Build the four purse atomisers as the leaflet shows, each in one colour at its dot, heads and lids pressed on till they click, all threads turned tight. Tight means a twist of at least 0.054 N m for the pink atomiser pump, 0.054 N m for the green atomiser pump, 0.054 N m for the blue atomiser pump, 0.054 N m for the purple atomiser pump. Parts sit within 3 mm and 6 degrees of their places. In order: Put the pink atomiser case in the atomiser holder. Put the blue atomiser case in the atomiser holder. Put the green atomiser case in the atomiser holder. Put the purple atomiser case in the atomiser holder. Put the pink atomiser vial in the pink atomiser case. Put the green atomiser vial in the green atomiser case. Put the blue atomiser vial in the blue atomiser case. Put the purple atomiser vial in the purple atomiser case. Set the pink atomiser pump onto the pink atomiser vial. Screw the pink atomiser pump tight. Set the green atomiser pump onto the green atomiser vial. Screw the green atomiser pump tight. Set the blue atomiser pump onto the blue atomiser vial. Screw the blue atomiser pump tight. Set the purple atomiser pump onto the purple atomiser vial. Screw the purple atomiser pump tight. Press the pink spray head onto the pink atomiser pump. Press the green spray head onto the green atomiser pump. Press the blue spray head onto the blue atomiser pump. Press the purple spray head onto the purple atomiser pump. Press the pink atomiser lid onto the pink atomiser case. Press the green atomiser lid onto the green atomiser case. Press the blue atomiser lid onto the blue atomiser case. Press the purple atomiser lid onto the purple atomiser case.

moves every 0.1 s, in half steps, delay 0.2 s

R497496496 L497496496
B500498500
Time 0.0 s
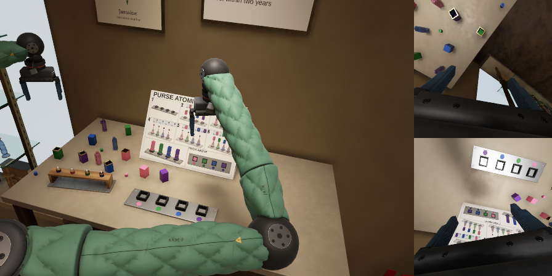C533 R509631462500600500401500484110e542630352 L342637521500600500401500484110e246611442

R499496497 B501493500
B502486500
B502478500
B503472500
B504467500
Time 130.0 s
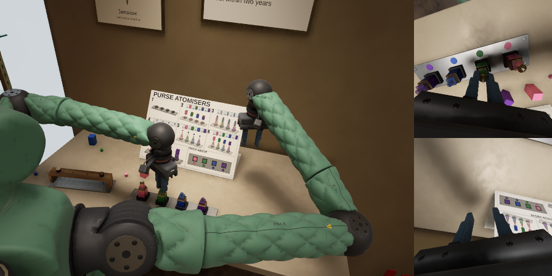C533 R550653479500600500401500484040e597643372 L470677440500600500443500582016e347617465

L499496497501520498500
hold
hold
L498498499500476500510
L498498499500452500509
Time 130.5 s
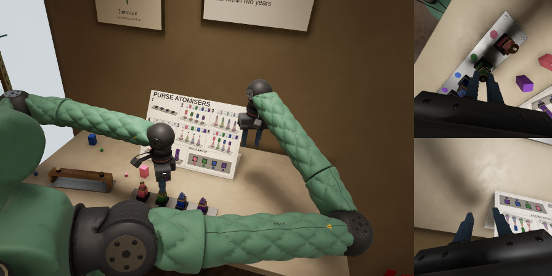C533 R550653479500600500401500484040e597643372 L470677440500600500476500597016e347618465

L499496497500428500500
L499496497500408500500
L499498497501398498500
L497498496501398498500
L496498498500398500500
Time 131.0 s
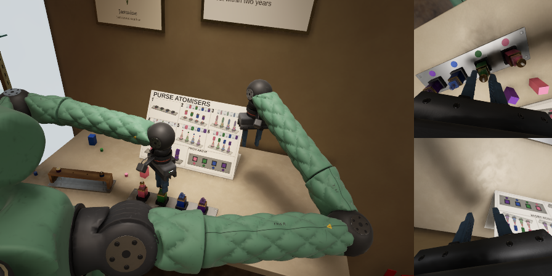C533 R550653479500600500401500484040e597643372 L471677440500600500424500565025e347616465

L498496499500396500500
L499496497500398500500
L499496497500398500500e505484498
L499498497501398498500
L499498497501398498500
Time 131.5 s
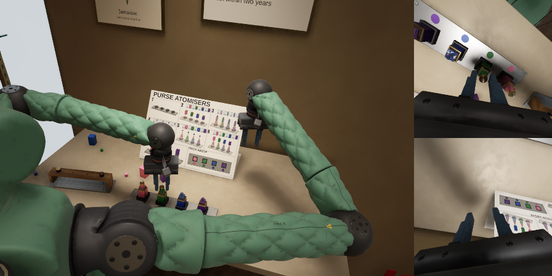C533 R550653479500600500401500484040e597643372 L470677440500600500404500473025e347611465

L496496498500398500500
L498496499500400500500
L499498497500398500500
L499498497500398500500
L499496497500400500500
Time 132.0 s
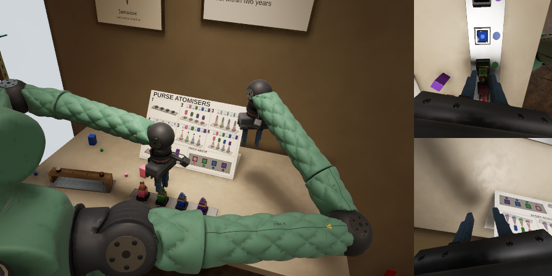C533 R550653479500600500401500484040e597643372 L470677440500600500469500405025e347606464

L497496496500398500500
L497498496500398500500
L498498499502398501500
L498496499502396501500e514474494
L499496497501398498500
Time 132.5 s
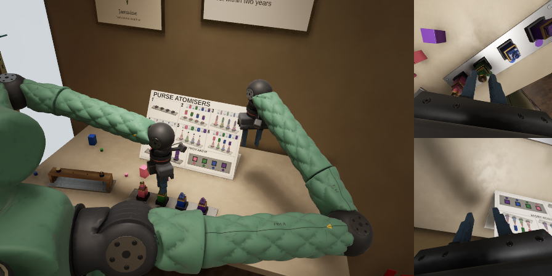C533 R550653479500600500401500484040e597643372 L470677440500600500561500421025e348600463

L499496497501400498500
L499496497500400500500
L497496496500396500500
L499498497500398500500
L499498497500400500500e516470490
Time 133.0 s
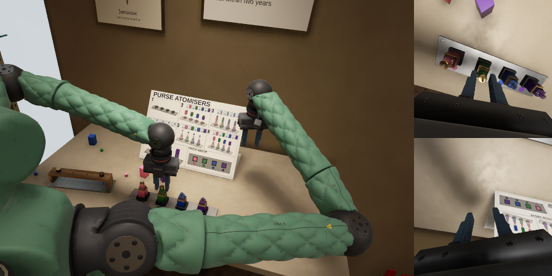C533 R550653479500600500401500484040e597643372 L470677440500600500599500516025e349592460

L499496497500406500500
L496496498500442500500
hold
L498498499500498500500
hold
